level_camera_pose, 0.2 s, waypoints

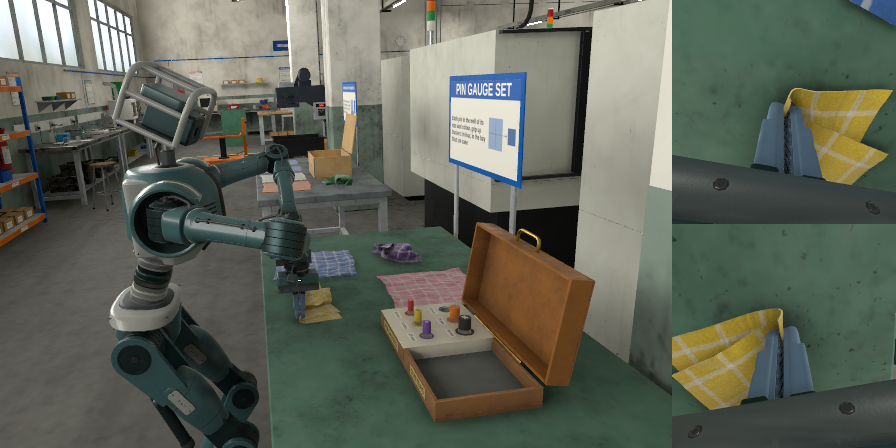R -128 612 1347, 0 100 1, -99 0 -17, 2. L -158 612 1570, 1 100 1, 99 -1 15, 3. Base. Camera 634, -1 26 97, 100 5 0
R468653587500600501401500483002 L461653643501600501599499515003 B500500500

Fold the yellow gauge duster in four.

R471648587500600500401500483000 L464648643500600502599499515000
